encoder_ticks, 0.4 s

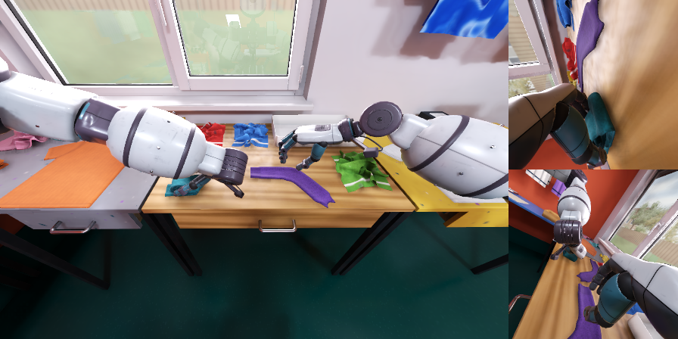R joints 99 60 -60 113 104 -47 -29, 701 -127 867, 12 32 -94, 33 88 34, 36, tips 21 29 153, 30 86 154, 6 86 154. L joints 140 31 -126 117 50 -111 69, 684 256 788, -16 85 -50, -99 -13 9, 79, tips 21 -8 153, 30 -107 154, 6 -108 155. Torso joints 269. Base. Head 0 42. Camera 264 0 1225, 74 0 -67, 0 -100 0
3171,2734,1360,3338,3230,1514,1720,36,21,29,153,30,86,154,6,86,154,3640,2403,619,3374,2622,780,2831,79,21,-8,153,30,-107,154,6,-108,155,269,0,0,2048,2049,2525

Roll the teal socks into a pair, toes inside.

3172,2734,1360,3338,3230,1514,1720,36,21,30,153,30,86,154,6,87,154,3641,2404,618,3375,2621,782,2829,55,21,-20,153,30,-95,154,6,-96,155,269,0,0,2048,2049,2525
